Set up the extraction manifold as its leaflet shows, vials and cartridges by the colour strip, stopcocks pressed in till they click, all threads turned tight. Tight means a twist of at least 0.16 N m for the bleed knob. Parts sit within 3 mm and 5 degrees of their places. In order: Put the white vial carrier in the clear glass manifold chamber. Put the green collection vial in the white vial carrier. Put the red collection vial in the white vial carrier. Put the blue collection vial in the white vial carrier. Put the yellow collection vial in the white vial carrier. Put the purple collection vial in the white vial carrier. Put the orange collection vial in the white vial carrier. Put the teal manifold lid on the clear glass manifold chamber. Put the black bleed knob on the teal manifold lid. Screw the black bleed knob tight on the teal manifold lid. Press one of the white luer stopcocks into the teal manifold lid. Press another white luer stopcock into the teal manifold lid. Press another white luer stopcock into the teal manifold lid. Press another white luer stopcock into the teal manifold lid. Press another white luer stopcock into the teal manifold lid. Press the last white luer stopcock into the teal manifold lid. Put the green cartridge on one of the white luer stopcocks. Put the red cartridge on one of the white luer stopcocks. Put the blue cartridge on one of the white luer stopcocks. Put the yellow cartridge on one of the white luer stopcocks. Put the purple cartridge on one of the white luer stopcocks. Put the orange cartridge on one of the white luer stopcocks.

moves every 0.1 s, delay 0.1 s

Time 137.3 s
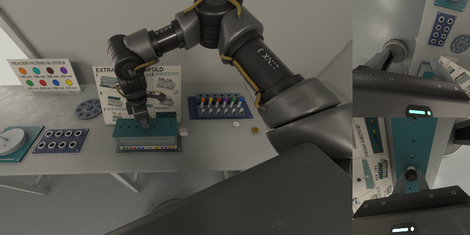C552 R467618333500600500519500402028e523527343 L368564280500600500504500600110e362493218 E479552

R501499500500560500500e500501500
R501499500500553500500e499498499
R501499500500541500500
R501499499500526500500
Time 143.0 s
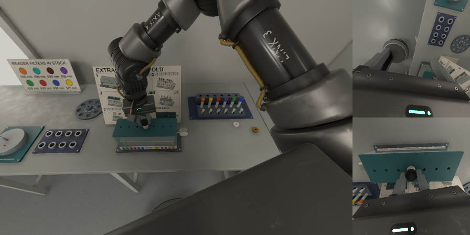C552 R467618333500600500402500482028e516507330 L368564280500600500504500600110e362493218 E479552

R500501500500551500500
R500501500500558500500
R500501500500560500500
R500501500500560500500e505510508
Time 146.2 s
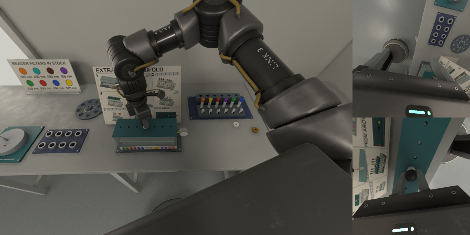C552 R467618333500600500548500412029e523526342 L368564280500600500504500600110e362493218 E479552

hold
hold
R500493499
R500481499
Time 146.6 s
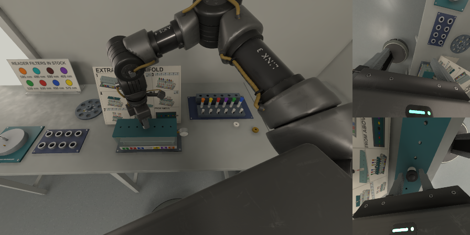C552 R467618333500600500547500412040e523526342 L368564280500600500504500600110e362493218 E479552

R508473504500498500483
R523474513500494500500
R531483518500489500500
R529494517500484500500e528490505
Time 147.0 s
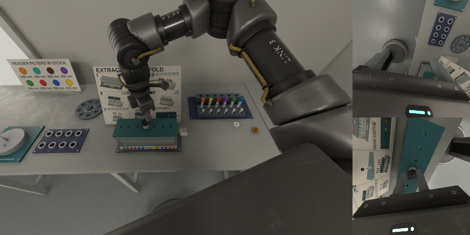C552 R472609337500600500551500414023e528521343 L368564280500600500504500600110e363493219 E479552

R529504517500481500500e527496506
R537511522500480500500e535501509
R545515528500481500500e543506511
R550516530500482500500e546507509
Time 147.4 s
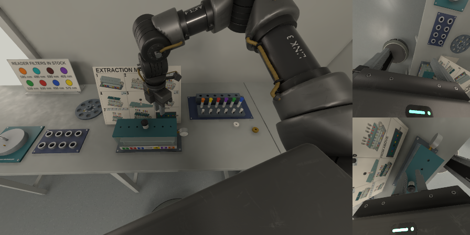C552 R485611344500600500571500430023e541519345 L368564280500600500504500600110e363493218 E479552

R553517530500482500500e547508507
R552516530500482500500
R551516530500482500500
R551516530500482500500
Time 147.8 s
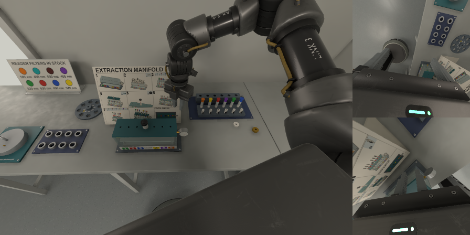C552 R505617356499600500586500449023e558521348 L368564280500600500504500600110e362493218 E479552

R550516530501482499500
R549515529501481499500
R543514526500481500500
R533512520500480500500e526512498
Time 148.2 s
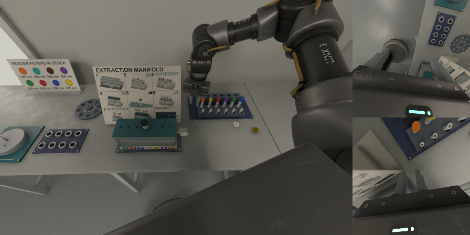C552 R525623367500600500596500472023e574526348 L368564280500600500504500600110e362493218 E479552

R526519515500482500500
R524532515501484500500e515527502
R522540513501488500500e512532503
R514536508500491500500e507528503
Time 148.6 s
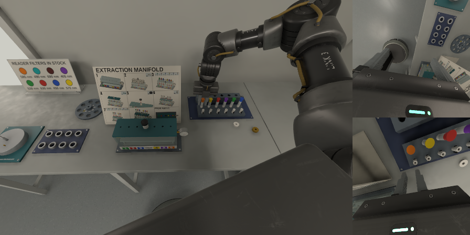C552 R536633374500600500600500495023e583533348 L368564280500600500504500600110e362493218 E479552

R505524503500494500500
hold
R499502499
hold
